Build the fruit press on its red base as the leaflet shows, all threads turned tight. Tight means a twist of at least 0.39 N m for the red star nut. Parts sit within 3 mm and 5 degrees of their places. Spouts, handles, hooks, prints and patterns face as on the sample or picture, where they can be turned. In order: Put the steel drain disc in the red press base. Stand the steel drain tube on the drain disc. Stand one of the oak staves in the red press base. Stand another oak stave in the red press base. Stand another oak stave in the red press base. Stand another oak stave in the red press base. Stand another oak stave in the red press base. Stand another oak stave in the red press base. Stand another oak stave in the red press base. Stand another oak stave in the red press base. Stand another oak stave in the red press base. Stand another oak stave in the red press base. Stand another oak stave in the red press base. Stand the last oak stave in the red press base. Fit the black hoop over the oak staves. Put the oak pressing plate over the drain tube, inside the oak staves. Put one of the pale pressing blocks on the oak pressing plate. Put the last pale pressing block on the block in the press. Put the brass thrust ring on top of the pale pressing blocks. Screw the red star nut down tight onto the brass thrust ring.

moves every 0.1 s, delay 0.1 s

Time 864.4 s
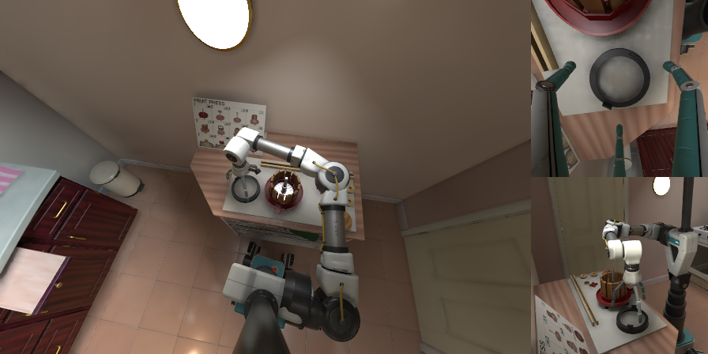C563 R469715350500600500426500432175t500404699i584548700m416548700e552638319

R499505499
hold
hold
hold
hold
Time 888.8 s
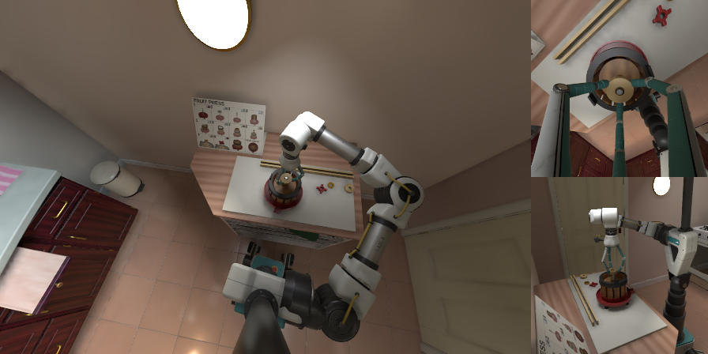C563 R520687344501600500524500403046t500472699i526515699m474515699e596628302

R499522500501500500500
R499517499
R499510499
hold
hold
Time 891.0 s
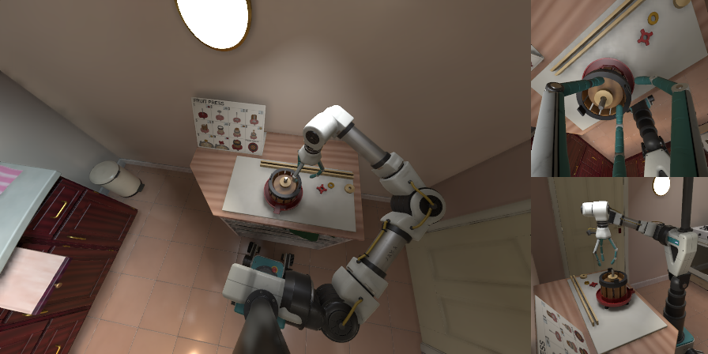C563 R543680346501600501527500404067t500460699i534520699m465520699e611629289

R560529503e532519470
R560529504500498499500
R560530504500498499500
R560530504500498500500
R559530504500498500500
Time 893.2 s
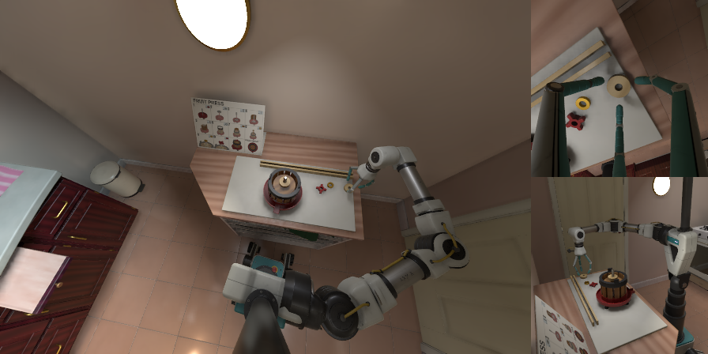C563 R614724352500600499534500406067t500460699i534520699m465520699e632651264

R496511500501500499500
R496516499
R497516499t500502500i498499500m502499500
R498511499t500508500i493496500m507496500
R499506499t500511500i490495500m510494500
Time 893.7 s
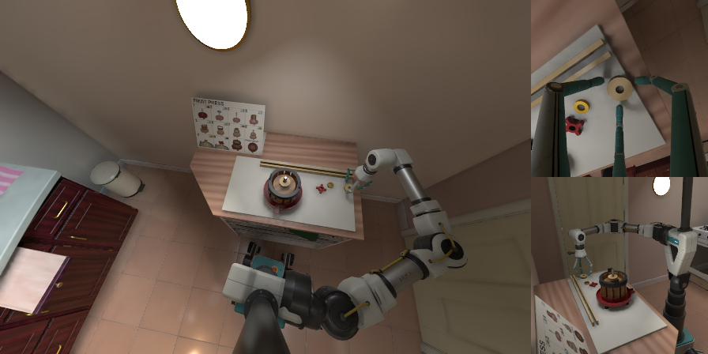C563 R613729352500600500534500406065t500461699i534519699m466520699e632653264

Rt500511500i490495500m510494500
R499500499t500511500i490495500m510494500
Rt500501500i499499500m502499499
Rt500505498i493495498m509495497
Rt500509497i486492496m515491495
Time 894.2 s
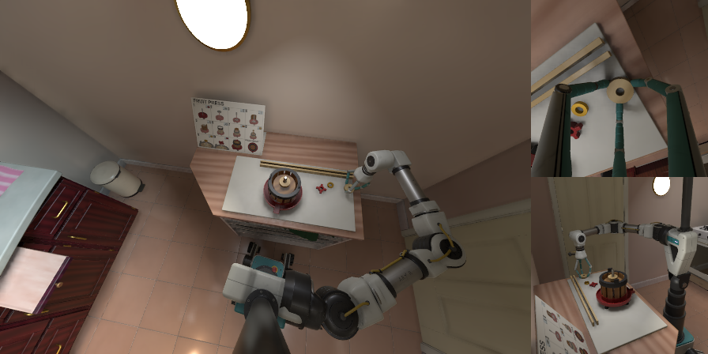C563 R613730352500600500534500406048t500471700i526515700m473516700e632653264

Rt500512497i484492495m517490495
hold
R498497499
R497490499
R493480499
R482468498
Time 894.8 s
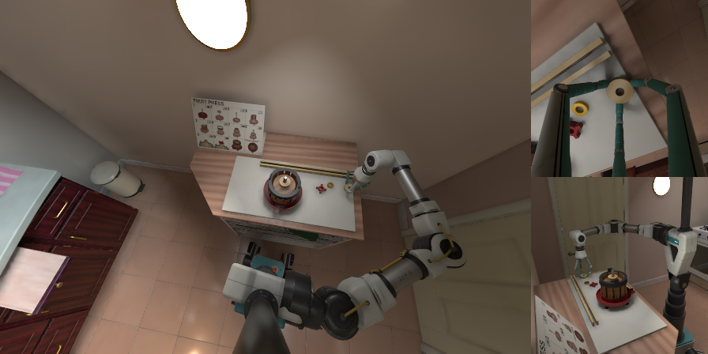C563 R613728352500600500534500406045t500472699i525514699m474515699e632652264

R469460497
R456457496
R449457496
R446460495e491484516
R444461495i484494496e490482516
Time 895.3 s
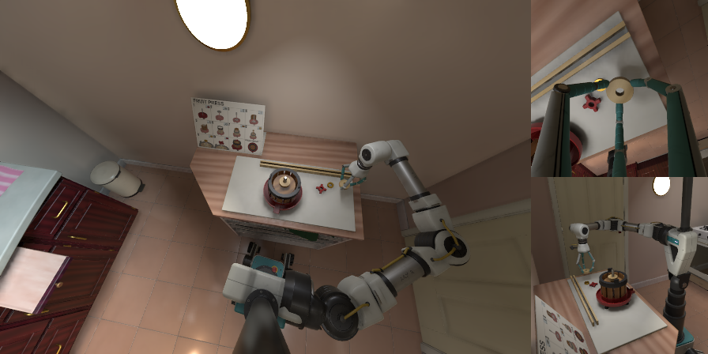C563 R596711350501600501534500406045t500472699i525514699m474515699e629646268

R443463495
R443463495
R442464495
R443465495
R442466495
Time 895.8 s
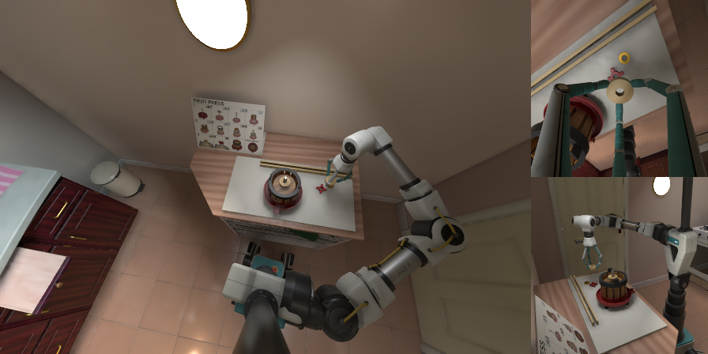C563 R572696348501600501534500406045t500472699i525515699m474515699e623638277

R442465495
R442465495e477479523
R441466494e473477524
R441467495
R440468494
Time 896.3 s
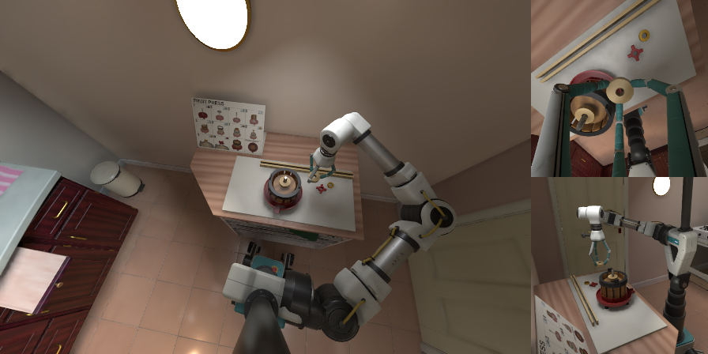C563 R548682347501600501534500406045t500472699i525515699m474515699e612629289

R439472495
R440476495m517492496
R445487495
R453497495
R468507496
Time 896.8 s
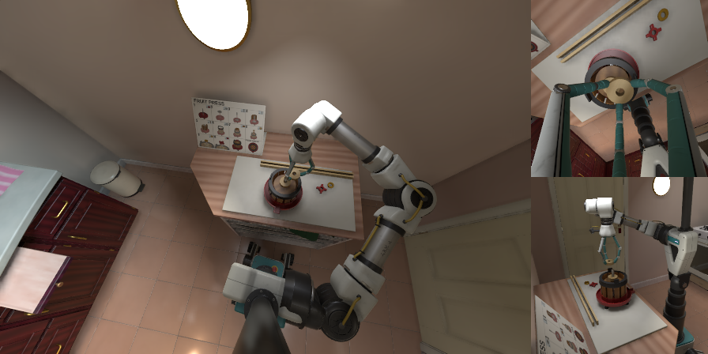C563 R524674345501600500534500406045t500473699i525515699m474516699e597623299

R482511498
R494509499
R498505499500499501500
hold
hold
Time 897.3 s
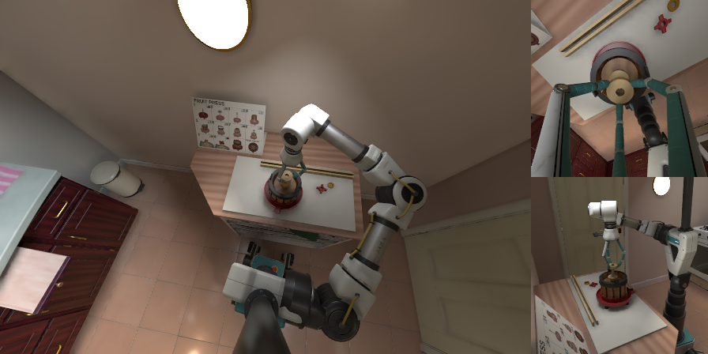C563 R520677344500600500535500406045t500473699i525515699m474516699e595624301

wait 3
R499503500
R499508501501500499500
R499513501
R499516501
R499519500
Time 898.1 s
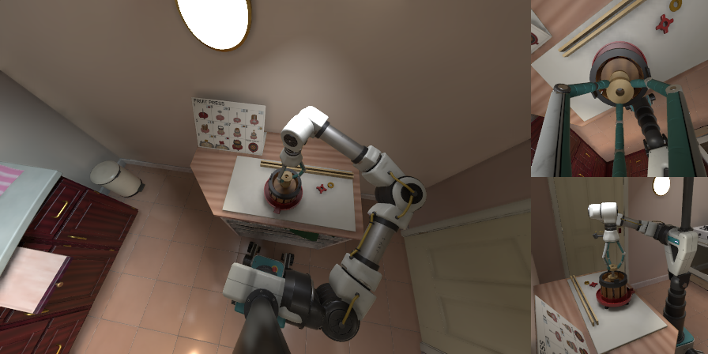C563 R520680345501600501535501406045t500473699i525515699m474516699e596626302

R499523500
R499522499
R499519499e503507500
R499511499
hold
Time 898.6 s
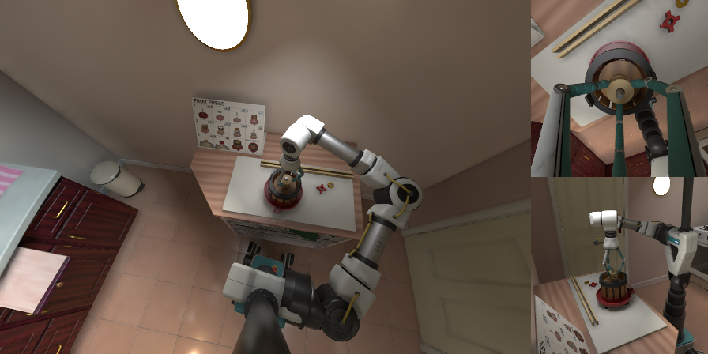C563 R520690345501600501535501406045t500473699i525515699m473516699e597629302

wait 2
R499500499t500507498i488495497m513494497
Rt500502499i496498499m505498499
Rt500499500i501500500m499500500
R499498499t500499500i501501500m499501500
R498490499t500498500i501501500m499501500
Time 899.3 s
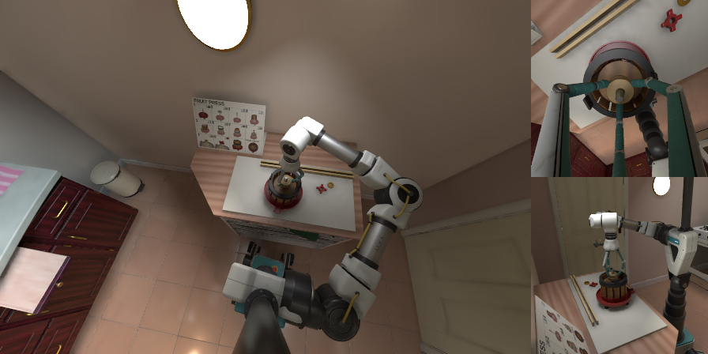C563 R520691345501600501535501406049t500471699i526516699m472516700e597629302

R498481499t500501500
R499470499t500501500m501500500
R503466500500499500500t500499500i500499500m501499500
R519473503500496500500
R537486506500493500500t500498501m501499500
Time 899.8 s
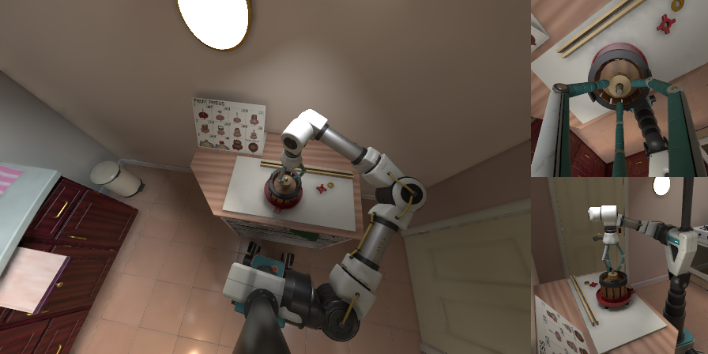C563 R522680345501600501537501407050t500470699i527516699m472516700e597625300

R553502509500491500500
R559513509500489500500
R560521509499489500500
R559525509500488499500
R559527509500489499500
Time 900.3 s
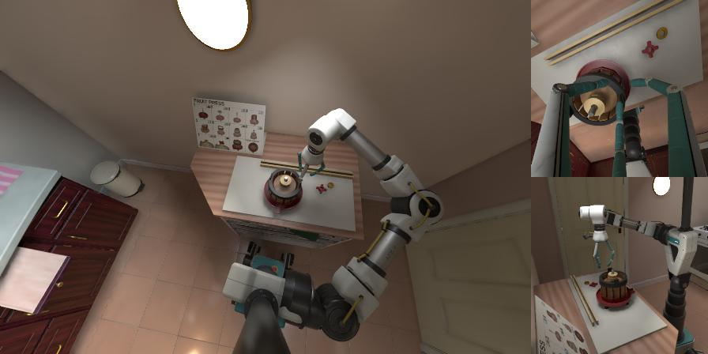C563 R547685349500600500550500414049t500469700i527516699m473516700e611632291

R559528509500489499500
R558528509500489500500
R557530509500488500500
R554534508500488500500
R551539508500489499500e517519481
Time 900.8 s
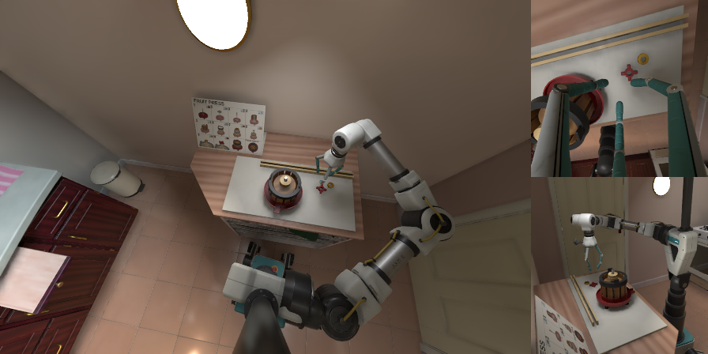C563 R572698354499600500565500424049t500469700i527516699m473516700e621641281

R546544507500489499500e514519484
R539548506500489499500
R529547504500490500500
R518545502500492500500
R509535501
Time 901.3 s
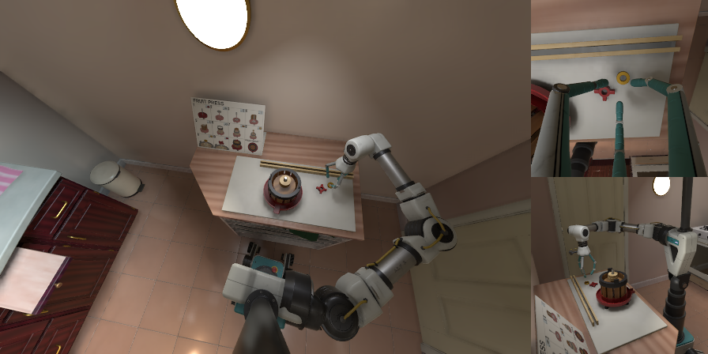C563 R587718356499600499575500434049t500469700i527516699m473516700e625649276

R503524500
R500512499
hold
hold
hold
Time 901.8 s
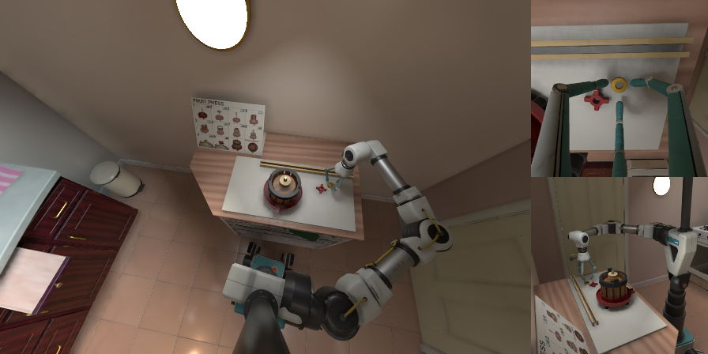C563 R589725356500600500577500436049t500469700i527516699m473516700e626652275

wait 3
R498504500501499499500
R498510501
R498514501
R499514500t500503500i498499501m503498500
R499510500t500509500i494496501m507495500
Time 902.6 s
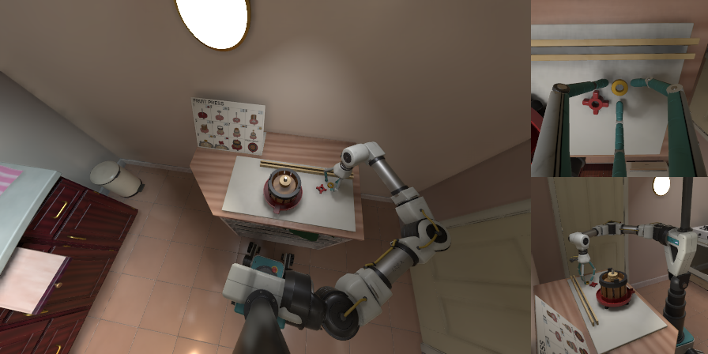C563 R588729356500600500577500436048t500470700i526515699m473516700e626653275

R498506499t500512500i490494500m511494500
Rt500512500i489493500m511494500
Rt500502500i498499500m502499500
R499499499t500503498i495497497m505496497
Rt500507496i489494495m511493495
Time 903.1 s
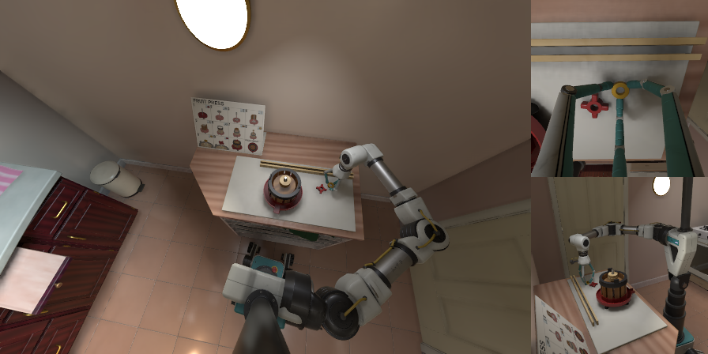C563 R588731357500600500577500436031t500479700i519511700m481512700e626654276

Rt500509496i487493495m513492495
Rt500509497
hold
R499497499t500508498i488495496
R497489499
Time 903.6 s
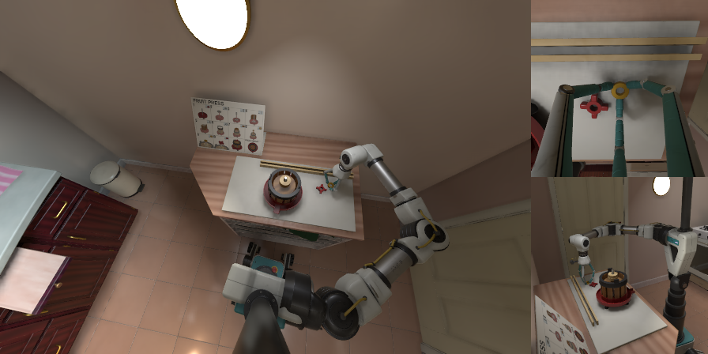C563 R588731356500600500577500436029t500480698i518510699m481511699e626654275

R494478499
R484465497
R472456495
R461451493i487494496m513491495e492478510
R453450491
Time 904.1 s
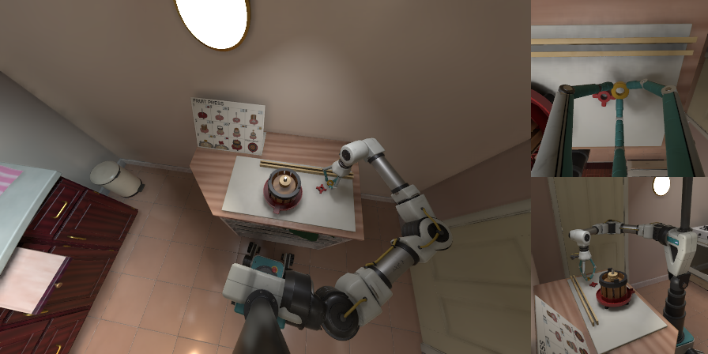C563 R581717355500600501577500436029t500480698i518510699m481511699e624649277

R450452491
R448453490
R447455490
R446455490
R446456490
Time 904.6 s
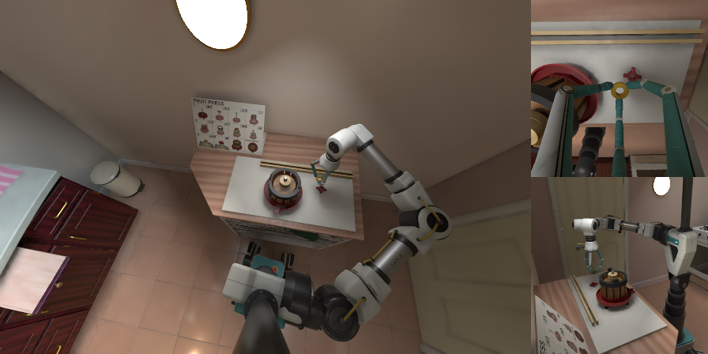C563 R559698351501600501577500436029t500480698i518510699m481510699e617639286

R447456490
R446457490e474474519
R446457489
R444460489e469467516
R444464489e467468515
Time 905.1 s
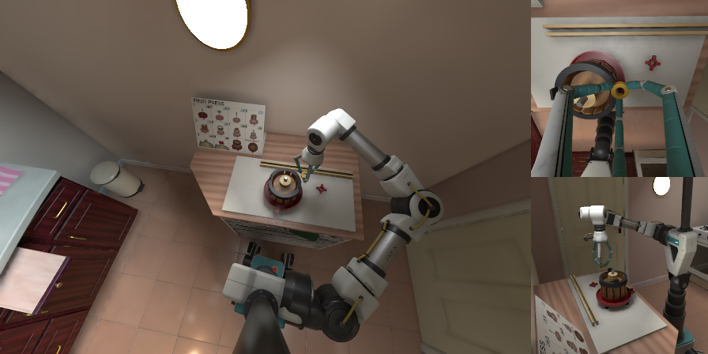C563 R537679347501600501577500436029t500480698i518510699m481510699e605627294

R447477490e470474513
R454491491e475487513
R469505494i488495496m514492495e485498510
R483511496e494504506
R494509498
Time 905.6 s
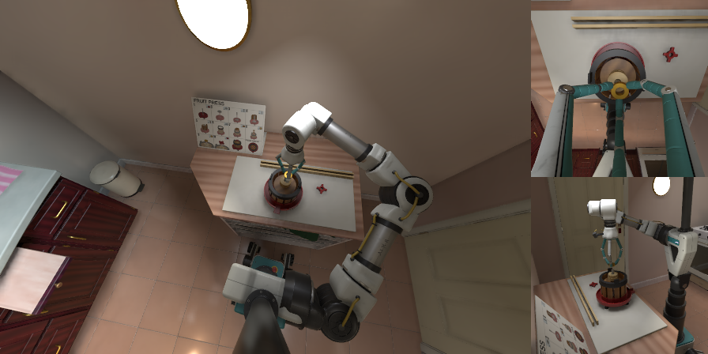C563 R521676344501600500577499436029t500480698i518510699m481511699e595620299

R498505498500499501500
hold
hold
hold
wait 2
R498502501499500500500
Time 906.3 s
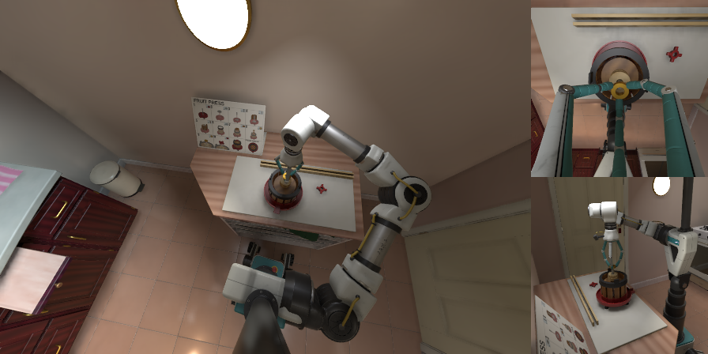C563 R520678344500600500578500437029t500480698i518510699m481511699e595621300

R498506502498500499500
R498510502497500499500
R498512501
R498514500
R499514499
